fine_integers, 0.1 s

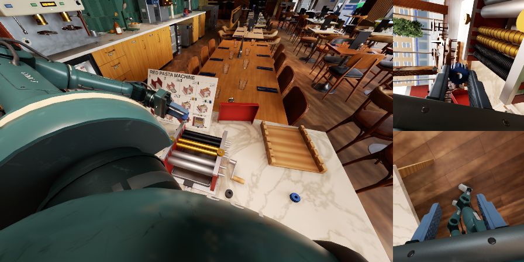R 256 -425 254, -3 0 -100, -82 -57 3, 59. L 317 399 238, 47 -82 -31, -7 31 -95, 30. Base. Head 48 46. Camera 83 60 569, 46 52 -72, 75 -66 0
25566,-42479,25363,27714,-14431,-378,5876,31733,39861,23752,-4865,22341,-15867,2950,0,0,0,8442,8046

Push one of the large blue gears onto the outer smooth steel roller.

25563,-42484,25328,27709,-14429,-375,5876,26136,41694,23446,-5064,20621,-17830,0,-28,-3,0,8417,8045
